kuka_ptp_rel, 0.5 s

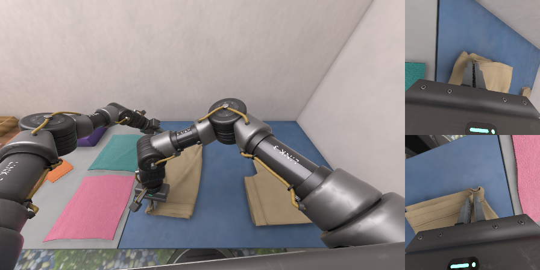R joints 86 -21 -107 87 -60 5 29, 323 178 37, -19 19 -96, 20 97 15, 8. L joints 83 24 -111 53 -30 25 -51, 737 192 42, 31 -54 -79, -14 -84 52, 3. Torso joints 724. Base. Camera 131 -5 621, 70 -5 -72, -7 -100 0

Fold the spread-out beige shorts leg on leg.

R: PTP_REL {A1 -0.38, A2 -0.61, A3 -0.37, A4 -1.31, A5 0.17, A6 0.21, A7 -0.60}
R: GRIP(0.0)
L: PTP_REL {A1 -0.58, A2 -0.41, A3 -0.49, A4 -1.98, A5 0.33, A6 1.71, A7 -0.81}
L: GRIP(0.0)
